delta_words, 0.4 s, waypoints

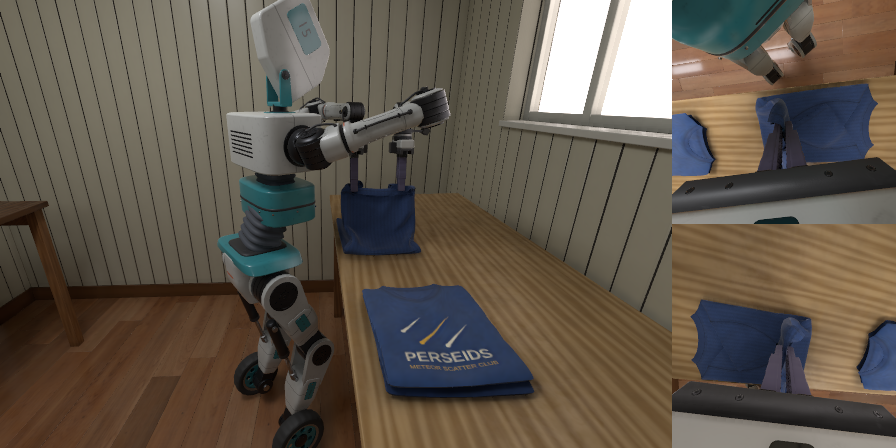R 234 290 1163, 1 99 -10, 7 -10 -99, 8. L 65 290 1151, 2 99 -10, -8 10 99, 7. Base. Camera 507, 0 35 94, 100 0 0

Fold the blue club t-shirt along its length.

R right 5 near 28 cw 3 close 1 L right 4 near 18 cw 3 close 1 B500500527
